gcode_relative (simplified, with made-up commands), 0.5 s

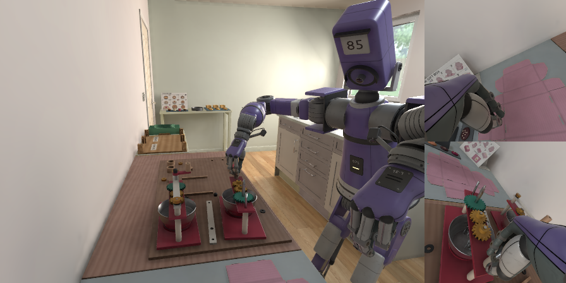R 413 -262 151, 1 1 -100, 87 50 2, 12, tips 15 31 125, 25 57 126, 6 59 125, -10 43 56. L 521 331 274, -1 0 -100, -100 -8 1, 0, tips 14 -41 124, 24 -50 125, 6 -50 125, -10 -41 61. Base. Camera 885 516 542, -40 -87 -28, -91 42 0

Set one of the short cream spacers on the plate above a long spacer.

T1 G91 G1 X0.0 Y0.0 Z0.0 A0.0 B0.0 C0.0 S30.1
T1 M100 (thumb) -0.9 -7.8 0.3
T1 M100 (index) -0.7 11.9 0.3
T1 M100 (middle) 0.1 9.2 0.4
T1 M100 (ring) 0.0 -0.6 4.8
